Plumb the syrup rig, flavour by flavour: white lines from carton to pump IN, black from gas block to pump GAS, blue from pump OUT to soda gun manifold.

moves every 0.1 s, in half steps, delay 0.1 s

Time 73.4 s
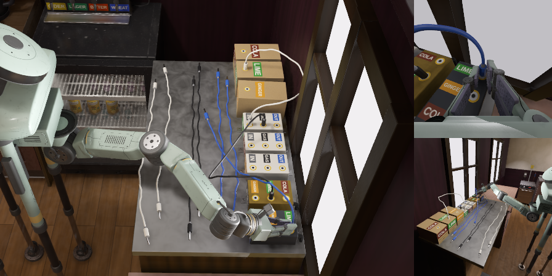C549 R570840456583548529535496407015e466813511

R503534500499500507500
R501528499500500506500
R501520499502500504500
R500510500503500503500
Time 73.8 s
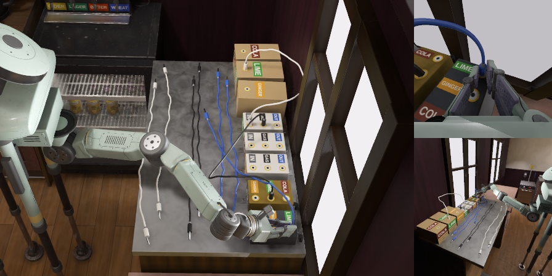C549 R570841456583548529535495407015e466814511

R500508500
R500508500501500501500
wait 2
R500506500501500501510
R499504499500500500509
R493500496
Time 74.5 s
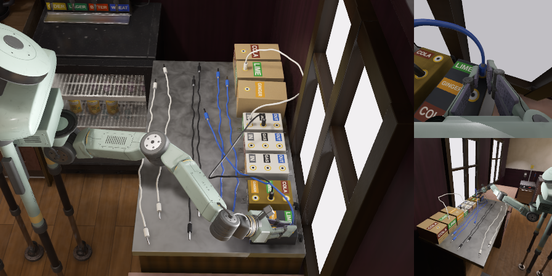C549 R570841456583548529535496406015e466813511

R484498493
R464496485
R438492475
R420490468
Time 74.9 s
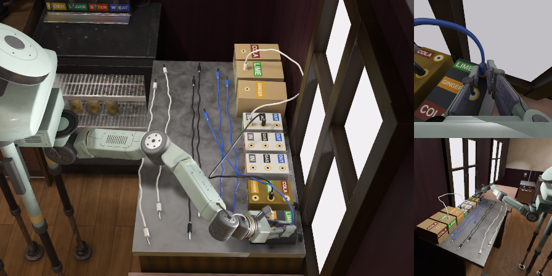C549 R568841455583548529535496407014e466812512

R414492469
R406494466
R400490463
R407482467503504503500
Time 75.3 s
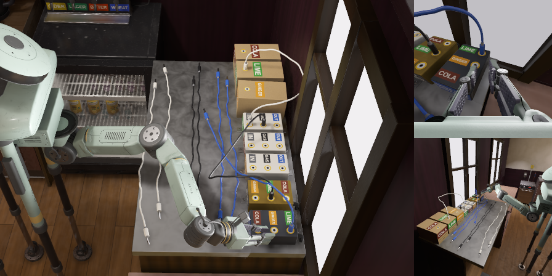C549 R549839448583548528535496406024e465807515

R421474475504510504500
R437460488506518503500
R455450496507524504500e494468541
R465440502511530505500e502484554
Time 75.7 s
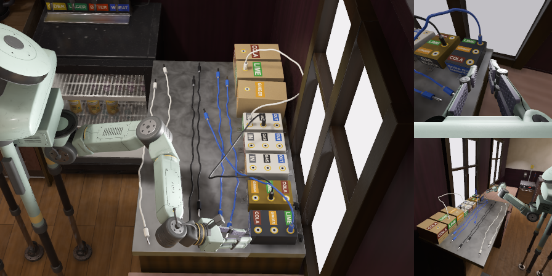C549 R532834443585548523527499404024e463801517

R471438511511532505500e507500559
R472440521511532505500e505500565
R473440529514532505503e503502569
R474444536517532505500e496496571
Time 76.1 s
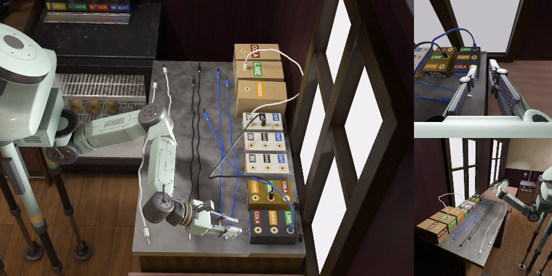C549 R525821445586550507503507400024e464799530

R476448546517532505500e496504574
R476452557517530505500e497512576
R478460564519528507500e490506578
R479468571520528508500e481500581
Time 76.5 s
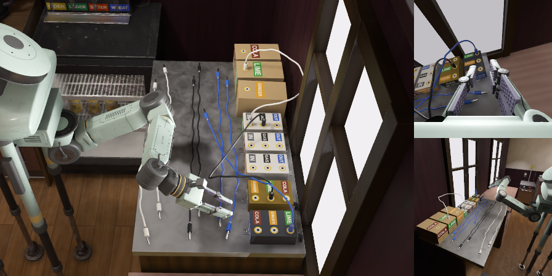C549 R519809455584553492479519404027e463800547

R481472578521530509500
R483480585521528509500
R484488590524526509500
R486494594524526509500
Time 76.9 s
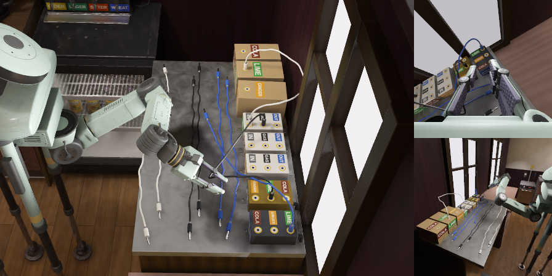C549 R515803471578560483458532415027e458800565

R489498597526524511500
R490504601527522512500e468518563
R490510601527520515500e462510561
R492516605529518516500e456502558
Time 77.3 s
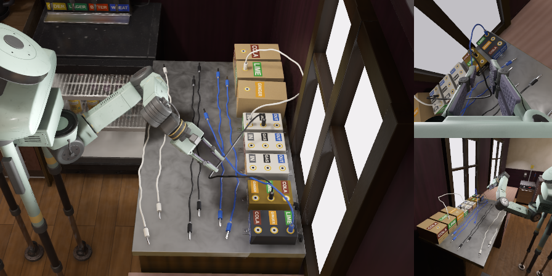C549 R512802492571568482441543432027e451804581

R493516606529518516500
R493522606527516518500
R495526605527514518500
R496528603529512519500
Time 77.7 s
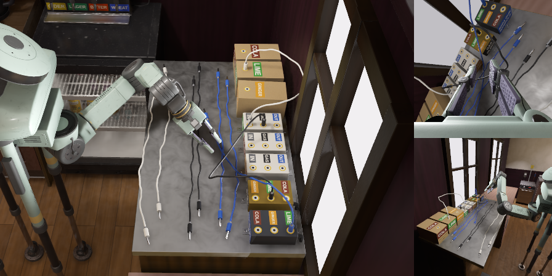C549 R510806515560579488427547451027e442805593

R494532602529510522500e464492529
R496534601528508523500e463486525
R497536599528506523500e457474522
R496540601526504525500e462476517
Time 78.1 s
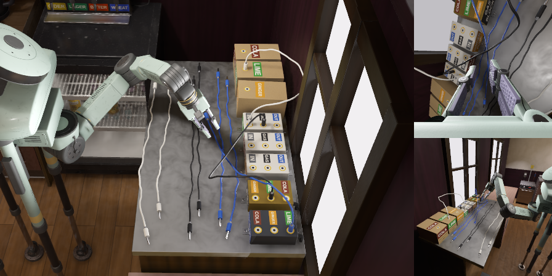C549 R509813537546589501417544467027e434805599

R496542595523504528500e478490512
R497544593522502529500
R498546592522500529500e489484500
R498550589522500529500e489476495
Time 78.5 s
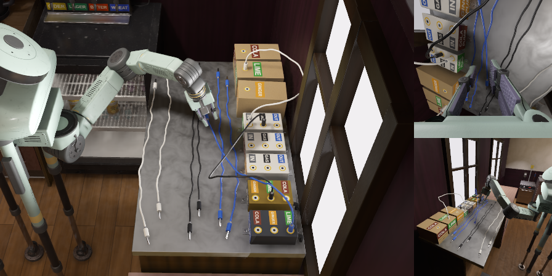C549 R508822559528595516408531476027e428802602

R497550585521498531500e498486493
R498554584518496533500
R498554578515496534500
R498552569514496529500
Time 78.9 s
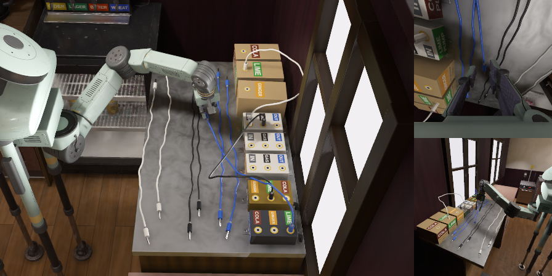C549 R507833578505595530403511479027e428799601

R499544554511496524500e514494485
R498534540508498518500e510488487
R499520524505498510500
R500510511502500504500
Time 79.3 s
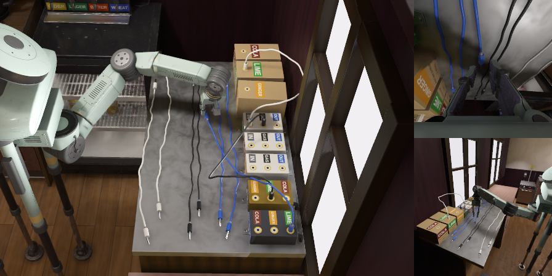C549 R507843590486592537403494476027e432799599

R500502503501500501500
hold
hold
R500510500500500497500
